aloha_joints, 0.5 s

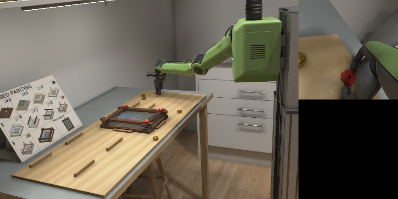R joints 41 39 39 -63 53, 543 -635 9, 0 0 -100, 26 -96 0, 27, tips 16 18 107, 16 76 108, 6 44 74, -10 40 66. Torso joints 678. Base. Camera 237 1466 648, 16 -94 -30, -99 -15 -7
[0.713, 0.689, 0.680, -1.096, 0.921, 0.28, 0.016, 0.018, 0.107, 0.016, 0.076, 0.108, 0.006, 0.044, 0.074, -0.010, 0.040, 0.066, 0.678, 0.000, 0.000, 0.000]

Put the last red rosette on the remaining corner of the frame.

[0.714, 0.689, 0.677, -1.094, 0.920, 0.18, 0.017, 0.023, 0.107, 0.017, 0.066, 0.108, 0.006, 0.044, 0.074, -0.010, 0.040, 0.066, 0.678, 0.000, 0.000, 0.000]
